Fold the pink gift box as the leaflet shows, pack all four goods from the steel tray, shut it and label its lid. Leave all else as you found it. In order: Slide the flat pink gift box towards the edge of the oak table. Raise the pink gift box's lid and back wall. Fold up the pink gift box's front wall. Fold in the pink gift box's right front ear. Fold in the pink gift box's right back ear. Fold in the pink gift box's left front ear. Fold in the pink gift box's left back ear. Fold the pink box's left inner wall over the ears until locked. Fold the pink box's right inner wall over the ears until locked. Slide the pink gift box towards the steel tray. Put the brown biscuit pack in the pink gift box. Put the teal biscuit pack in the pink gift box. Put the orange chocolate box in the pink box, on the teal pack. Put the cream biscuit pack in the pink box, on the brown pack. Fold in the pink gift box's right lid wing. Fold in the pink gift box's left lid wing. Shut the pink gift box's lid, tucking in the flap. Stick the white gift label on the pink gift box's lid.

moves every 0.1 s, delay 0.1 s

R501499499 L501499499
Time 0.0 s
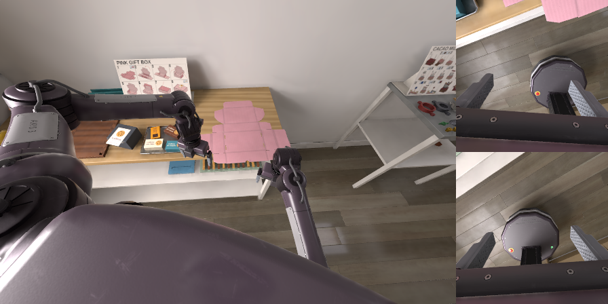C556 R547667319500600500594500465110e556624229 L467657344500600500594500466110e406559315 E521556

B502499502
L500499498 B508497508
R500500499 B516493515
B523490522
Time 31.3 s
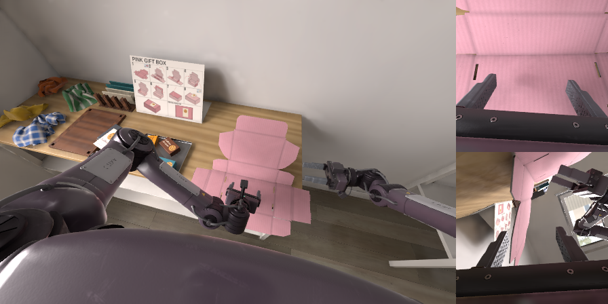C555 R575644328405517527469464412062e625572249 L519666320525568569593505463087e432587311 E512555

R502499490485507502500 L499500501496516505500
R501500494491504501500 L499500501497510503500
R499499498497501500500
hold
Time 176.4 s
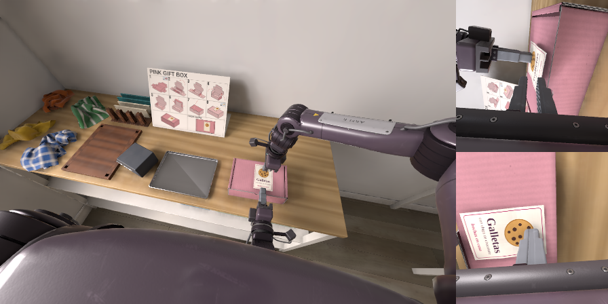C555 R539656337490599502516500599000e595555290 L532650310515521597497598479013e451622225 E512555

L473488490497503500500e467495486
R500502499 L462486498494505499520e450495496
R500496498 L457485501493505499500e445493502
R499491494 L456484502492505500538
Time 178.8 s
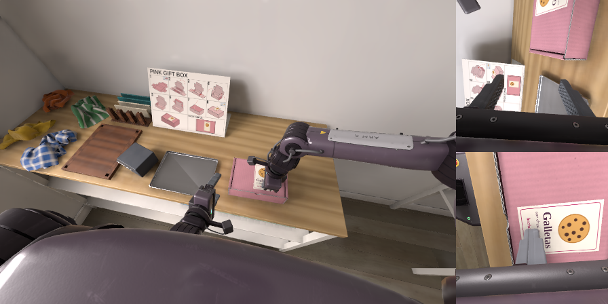C555 R537656318490599501517500599000e603556286 L492634310530546584493588454080e399607236 E512555

hold
L501500500
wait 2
R500502500 L500499500
R500491501
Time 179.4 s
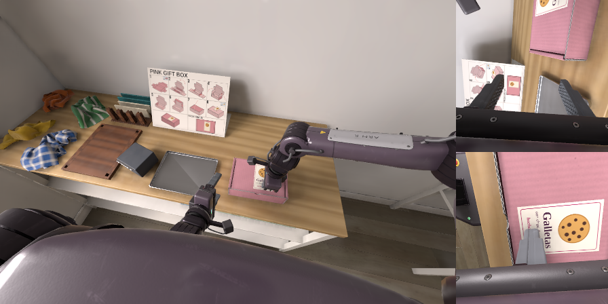C555 R537656318490599501517500599000e602556286 L492634310530546584493588454080e399607236 E512555

R502479500501500500515
R510473496
R522475491500500500537
R533478489
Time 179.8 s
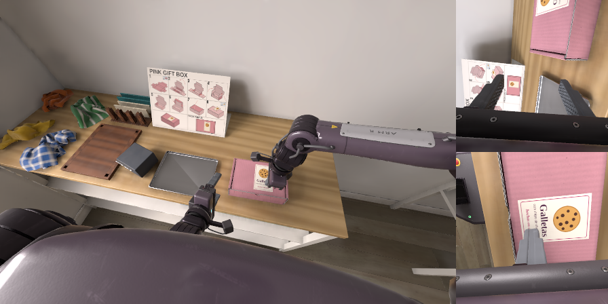C555 R542646316490599502517500599000e608551281 L492634309530546583493588454080e399607235 E512555

R540480488500500501540
R543481488500500500540e528486466
R543481488500500500540
R541481489500500500540
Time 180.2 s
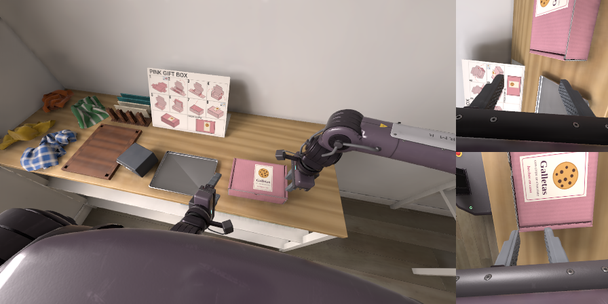C555 R560638312489599503517499599050e620546266 L492635309530546583493588454080e399607235 E512555

R538483488499500500531
R523489492
R507496497
hold
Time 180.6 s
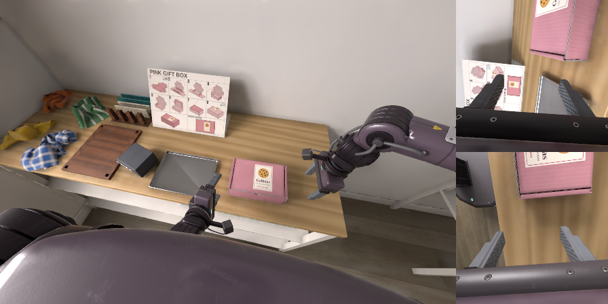C555 R570634309489599502517500599081e625545256 L492635310530546584493588454080e399607236 E512555

hold
hold
hold
R499499498
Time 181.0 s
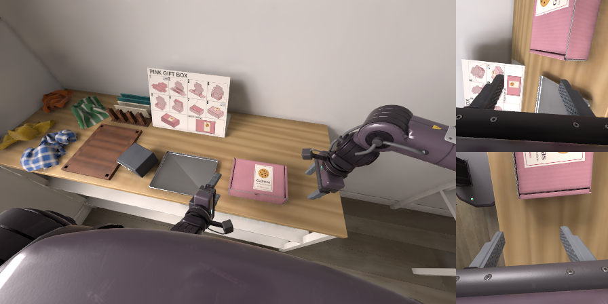C555 R570634309489599502517500599081e626544256 L492635309530546584493588454080e399607235 E512555

R499499498
hold
hold
hold
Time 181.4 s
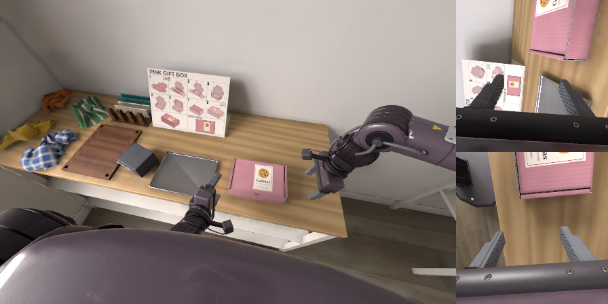C555 R570634309489599502517500599081e626544256 L492635309530546583493588454080e399607235 E512555

hold
hold
hold
hold
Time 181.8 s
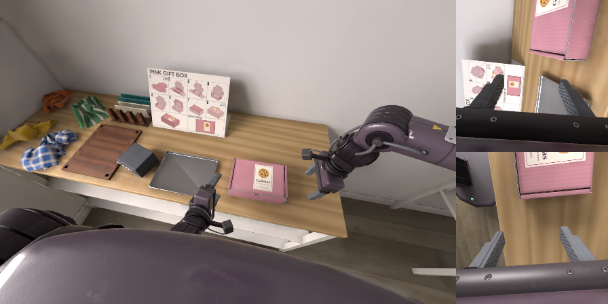C555 R570634309489599502517500599081e626544256 L492635309530546584493588454080e399607235 E512555

hold
hold
hold
hold
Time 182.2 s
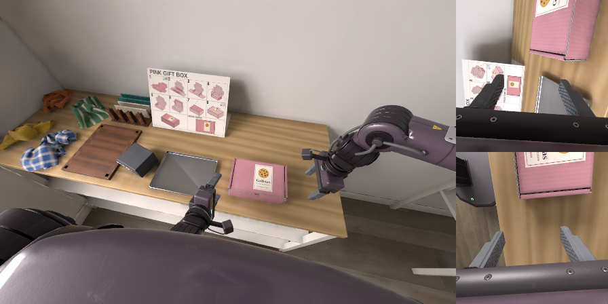C555 R570634309489599502517500599081e626544256 L492635309530546584493588454080e399607235 E512555

done
